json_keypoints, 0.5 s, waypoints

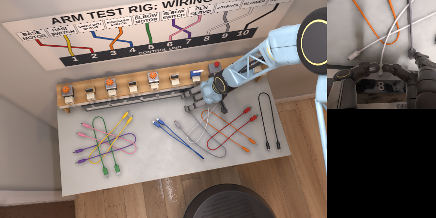R 699 42 29, 15 11 -98, -3 99 10, 4, tips 0 -17 158, 30 94 177, 0 11 160, -30 94 177. Base. Camera 362 338 1157, 28 -8 -96, -27 -96 0
{"arm": {"points": [681.2, 29.1, 147.4, 699.2, 29.8, 28.1, 698.3, 54.1, 30.6], "thumb": [0.0, -16.6, 157.8], "index": [30.3, 93.8, 176.9], "middle": [0.0, 11.2, 160.2], "ring": [-30.3, 93.6, 176.9]}, "base": [0.0, 0.0, 0.000]}

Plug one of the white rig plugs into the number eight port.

{"arm": {"points": [688.2, 30.2, 148.4, 706.2, 33.1, 29.4, 705.5, 53.0, 31.5], "thumb": [0.0, -7.5, 152.7], "index": [30.3, 94.9, 175.9], "middle": [0.0, -0.8, 153.2], "ring": [-30.3, 94.6, 175.9]}}
